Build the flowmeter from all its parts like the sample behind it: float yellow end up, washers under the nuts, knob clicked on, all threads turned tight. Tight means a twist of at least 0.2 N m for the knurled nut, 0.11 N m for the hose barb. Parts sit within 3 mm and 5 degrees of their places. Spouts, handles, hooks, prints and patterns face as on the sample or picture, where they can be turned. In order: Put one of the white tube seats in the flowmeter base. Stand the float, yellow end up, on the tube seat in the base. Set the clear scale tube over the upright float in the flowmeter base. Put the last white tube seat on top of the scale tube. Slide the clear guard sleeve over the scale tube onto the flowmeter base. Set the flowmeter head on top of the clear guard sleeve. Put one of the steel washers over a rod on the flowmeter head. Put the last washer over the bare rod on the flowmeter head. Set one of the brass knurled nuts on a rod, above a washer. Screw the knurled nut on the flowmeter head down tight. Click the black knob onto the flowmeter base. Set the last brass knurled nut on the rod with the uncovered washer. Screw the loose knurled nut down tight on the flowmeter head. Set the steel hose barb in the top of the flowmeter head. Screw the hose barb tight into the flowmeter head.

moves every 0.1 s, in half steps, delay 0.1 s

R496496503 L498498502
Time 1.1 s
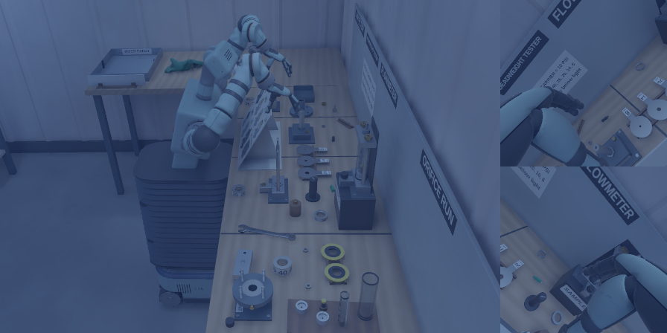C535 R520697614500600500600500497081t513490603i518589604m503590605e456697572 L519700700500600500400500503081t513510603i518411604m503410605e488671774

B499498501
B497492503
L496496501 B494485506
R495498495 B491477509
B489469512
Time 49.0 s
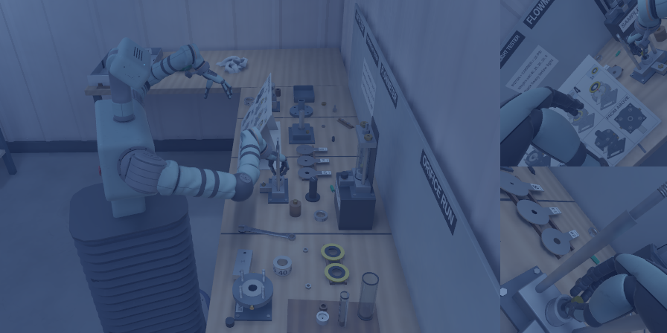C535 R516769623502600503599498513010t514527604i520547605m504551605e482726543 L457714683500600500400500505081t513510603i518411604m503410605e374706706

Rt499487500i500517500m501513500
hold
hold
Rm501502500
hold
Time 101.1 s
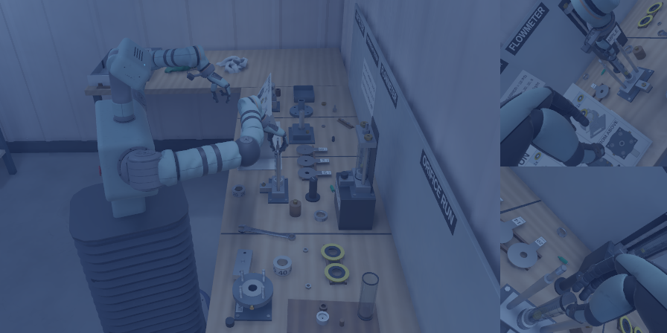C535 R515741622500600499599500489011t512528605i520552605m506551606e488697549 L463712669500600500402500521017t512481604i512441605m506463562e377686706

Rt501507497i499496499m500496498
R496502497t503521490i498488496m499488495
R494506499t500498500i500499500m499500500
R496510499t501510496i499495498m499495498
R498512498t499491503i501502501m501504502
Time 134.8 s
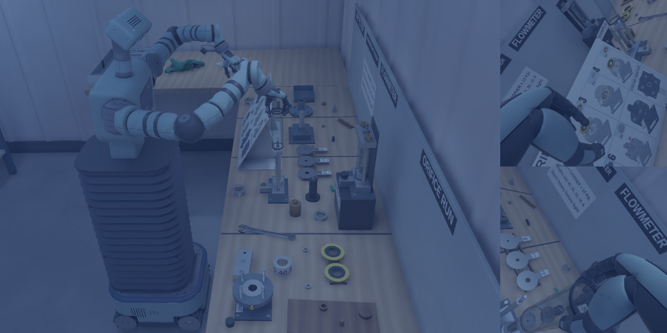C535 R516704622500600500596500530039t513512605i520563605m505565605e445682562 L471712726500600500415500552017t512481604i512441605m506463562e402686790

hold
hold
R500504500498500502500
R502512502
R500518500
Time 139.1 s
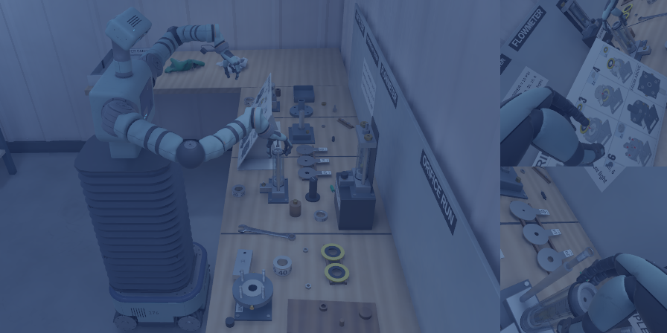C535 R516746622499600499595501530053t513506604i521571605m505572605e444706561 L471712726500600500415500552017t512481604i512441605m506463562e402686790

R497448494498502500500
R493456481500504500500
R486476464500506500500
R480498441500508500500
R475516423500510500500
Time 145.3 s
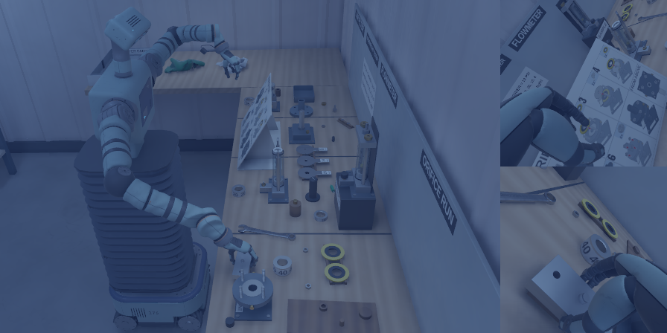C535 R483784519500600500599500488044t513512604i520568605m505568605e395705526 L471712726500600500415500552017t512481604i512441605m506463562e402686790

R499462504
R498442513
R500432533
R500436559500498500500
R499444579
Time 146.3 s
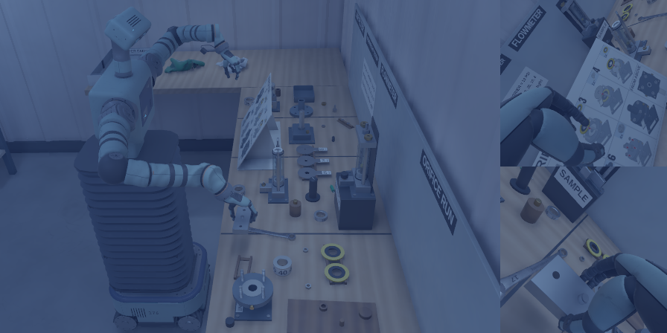C535 R484759548501600499599499489044t513511605i520568605m505568605e394692525 L471712726500600500415500552017t512481604i512441605m506463562e402686790

R511448598
R517448597
R524448593500498500500
R528450593500496500500
R534450592
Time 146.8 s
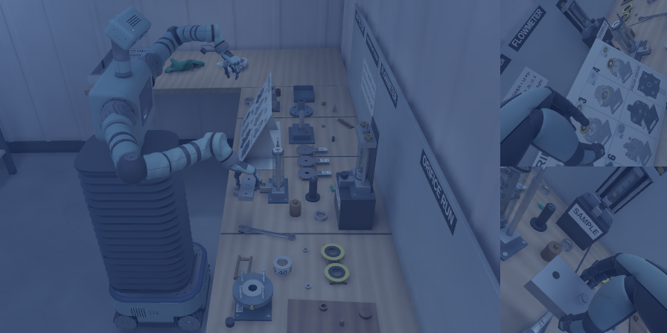C535 R489746575500600500600500491044t513511605i520568605m505568605e406696528 L471712726500600500415500552017t512481604i512441605m506463562e402686790

R540450589
R543452586502498500500
R545452586
R547454583500496498500
R549454583
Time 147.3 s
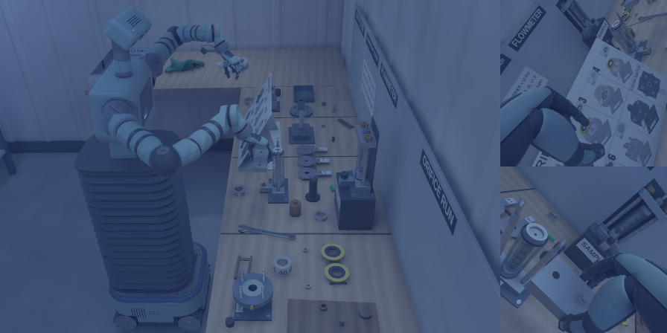C535 R501734599500600500600500493044t513511605i520568605m505568605e428698541 L471712726500600500415500552017t512481604i512441605m506463562e402686790

R546454579
R544454576502498500500
R538466565
R529480548500498498500
R517494528
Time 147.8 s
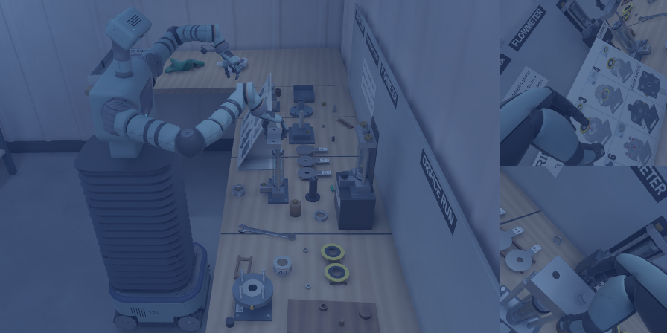C535 R513724619499600500600501495044t513511605i520568605m505568605e444695560 L471712726500600500415500552017t512481604i512441605m506463562e402686790

R506510511
R500512502
R498504498
hold
hold
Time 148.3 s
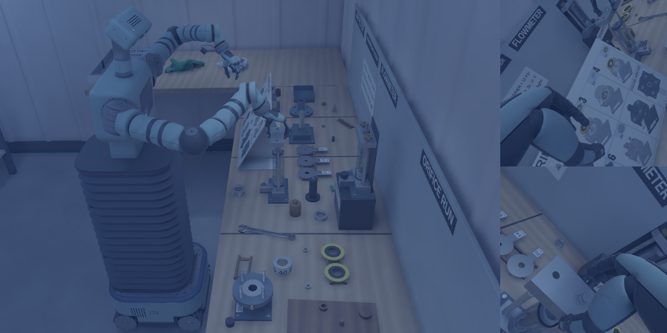C535 R515726622500600500600500496044t513511605i520568605m505568605e447696565 L471712726500600500415500552017t512481604i512441605m506463562e402686790

hold
hold
hold
R495496495
hold
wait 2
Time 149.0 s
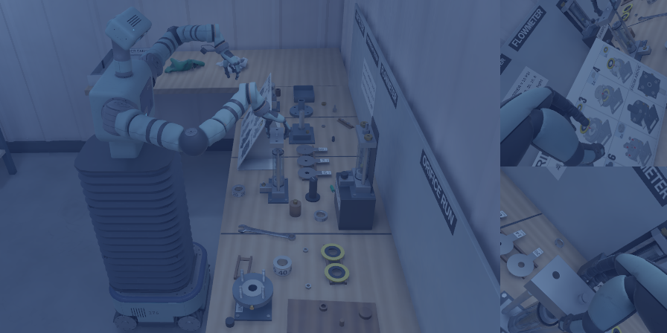C535 R515726622500600500600500496044t513511605i520568605m505568605e446696564 L471712726500600500415500552017t512481604i512441605m506463562e402686790

R500502500500498500500
R502508500500496500500t502534489m500483495
R502514500
R500516498
R498514498
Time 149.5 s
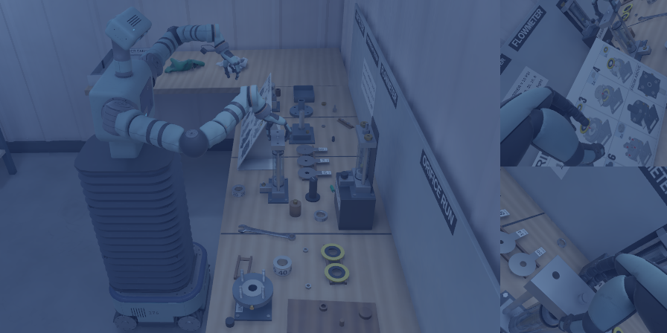C535 R516730622500600500600500497044t513511604i520568605m506568605e447698564 L471712726500600500415500552017t512481604i512441605m506463562e402686790

R496512499
R495514497
R498516498
R498512498
R498508498
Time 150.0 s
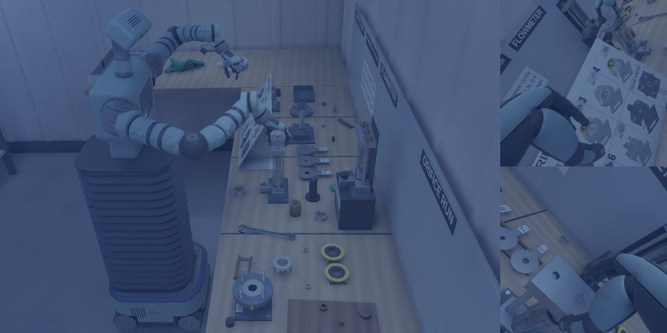C535 R516735622500600500600500497044t512511604i520567605m506568605e446701564 L471712726500600500415500552017t512481604i512441605m506463562e402686790

R498504498
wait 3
Rt501518497i499491499m500491498
Rt500501500i500500501m500499500
Rt500499500i500501500m500501500
Rt500499500i500502500m500502500
Rt500499500i500502500m500502500
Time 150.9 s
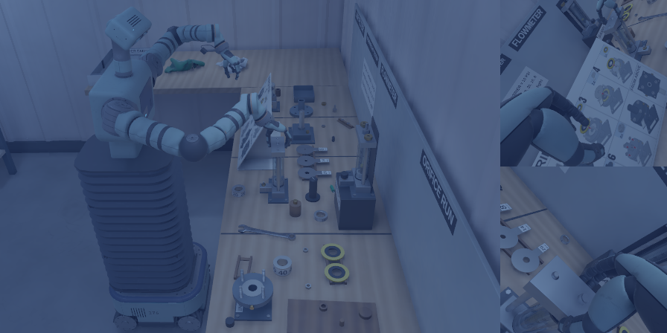C535 R516736622500600500600500497047t512509604i520569606m506569605e446702564 L471712726500600500415500552017t512481604i512441605m506463562e402686790

Rt500498500i500503500m500503500
Rt500492500i500507500m500507500
Rt500495500i500504500m500505500
Rt500497500m500502500
Rt500501500
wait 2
R496490499
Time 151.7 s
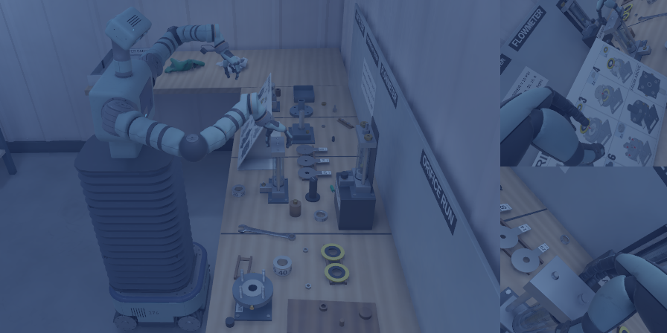C535 R516736622500600500600500497059t512504604i520575606m506575606e446702564 L471712726500600500415500552017t512481604i512441605m506463562e402686790

R496482499
R496478499
R495478497
R496482499
R496488499
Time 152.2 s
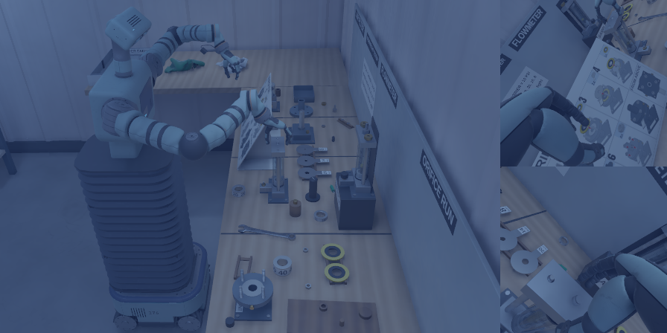C535 R516733622500600500600500497058t512504604i520575606m506575606e446700564 L471712726500600500415500552017t512481604i512441605m506463562e402686790

hold
hold
hold
Rt500506500i500497500m500494500
R498498498t500511500i500491500m500489500
Rt500512500i500490500m500488500
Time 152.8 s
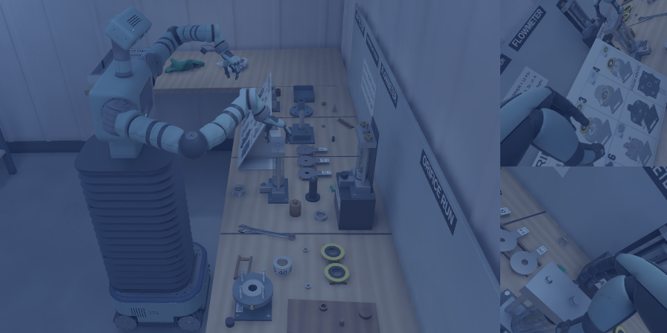C535 R515731622500600500600500497054t512506605i520573606m506572606e446699564 L471712726500600500415500552017t512481604i512441605m506463562e402686790

Rt500510500i500490500m500495500
Rt500503500i500495500m500495500
Rt500503500i500496500
Rt501510498i499493498m499493498
Rt500501500i500498500m500499500
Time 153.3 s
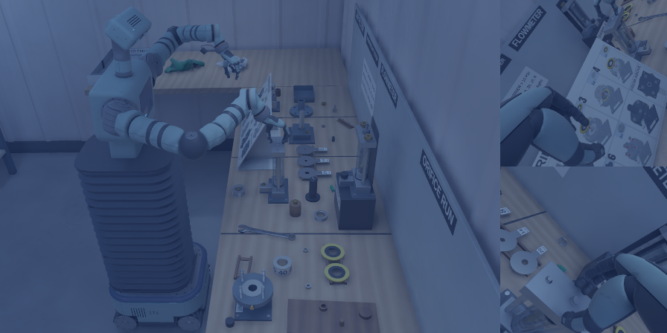C535 R515732622500600500600500497032t512517605i520562606m506561606e446699564 L471712726500600500415500552017t512481604i512441605m506463562e402686790

R498500498
R498504498t500496501
R498508498i500501500m500501500
R498510498
R498512498
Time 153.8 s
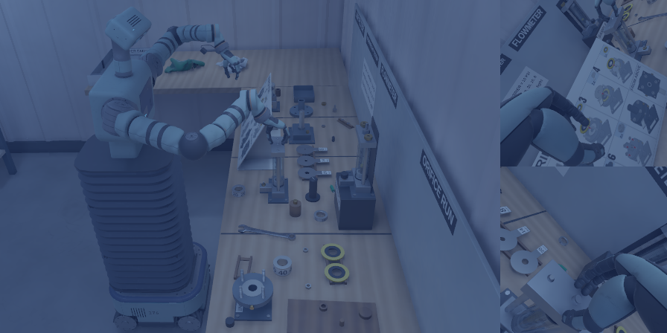C535 R516733622500600500600500497030t513518605i520561606m506560605e446700564 L471712726500600500415500552017t512481604i512441605m506463562e402686790

R498516498
R498518498
R497520496
R497520496
R497520496i500499500
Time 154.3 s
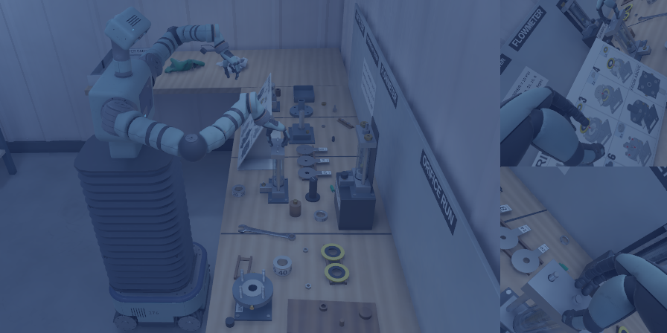C535 R515735622501600500600499497030t513518605i520561605m506561605e446701564 L471712726500600500415500552017t512481604i512441605m506463562e402686790

R498522498
Rt500499500
hold
hold
hold
Lt500501500i500498500
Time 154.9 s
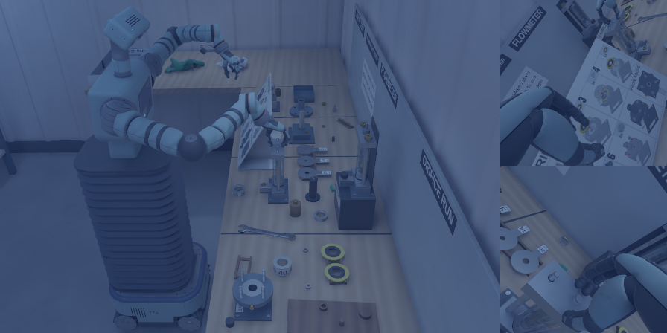C535 R515735622502600500600498497030t513518604i520561605m505560605e446702564 L471712726500600500415500552017t512481604i512441605m506463562e403686790

Lt500507501i500491501
Rm500501501 Lt500517501i500481501
Lt500525500i500475499
Lt501523498i501479498
hold
hold
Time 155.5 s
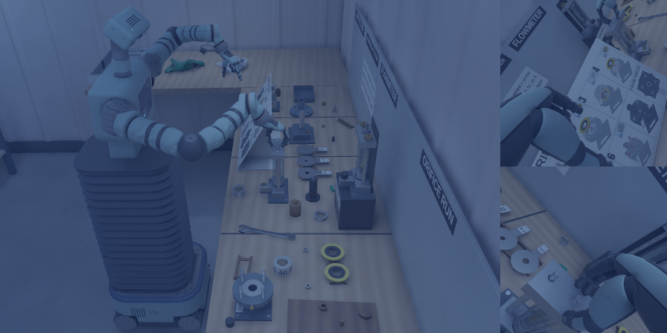C535 R515735622502600500600498497030t513518604i520561605m505560605e446702564 L471712726500600500415500552056t513506604i513413604m506463562e402686790

hold
hold
R497508496m500501502
R497496496
R500486498500498502500
R495476497
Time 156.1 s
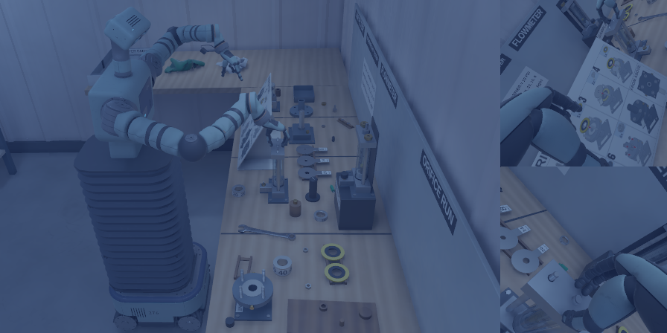C535 R516735622501600500600499497030t513518604i520560605m505560606e446701564 L471712726500600500415500552060t513510603i513413604m506463562e402686790

R488460490500496500500m500500499
R482450481500492500500i500501500
R473458460500490500500
R463470439500488500500
R456476424500488500500
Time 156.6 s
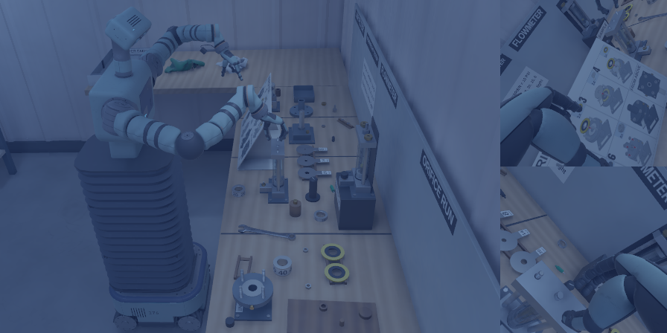C535 R512726618501600500600499503031t513518604i520561605m505561606e443697558 L471712726500600500415500552060t513510603i513413604m506463562e402686790

R451478417500486502500
R447478414500486502500
R445478416500486502500
R447478416500486502500
R449478415500486500500
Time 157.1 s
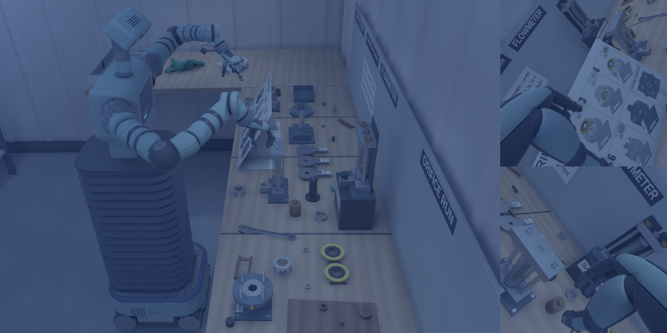C535 R499720596501600500599500516031t513518604i520561605m505561606e426693539 L471712726500600500415500552060t513510603i513413604m506463562e402686790

R449478415500486500500
R450478419500488502500
R455480429500490502500
R463484441500490500500
R475488460
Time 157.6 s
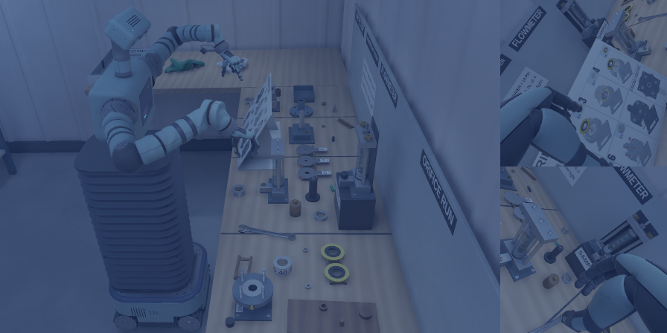C535 R486715574501600500596499528031t513518604i520561605m505561606e403685528 L471712726500600500415500552060t513510603i513413604m506463562e402686790

R484490478500496502500
R492494491
hold
hold
hold
